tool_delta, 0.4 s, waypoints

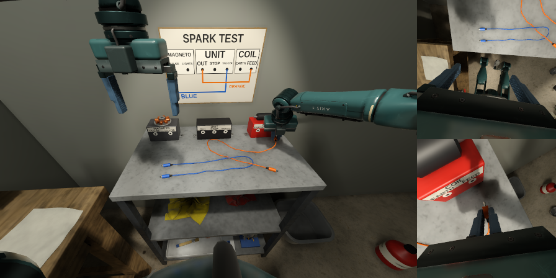R 297 360 499, 23 92 31, 96 -15 -24, 11. L -130 124 281, 0 100 0, 100 0 -9, 110. Camera 418, 0 60 80, 100 0 0

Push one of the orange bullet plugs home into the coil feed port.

R515498508508505472489 L500500500
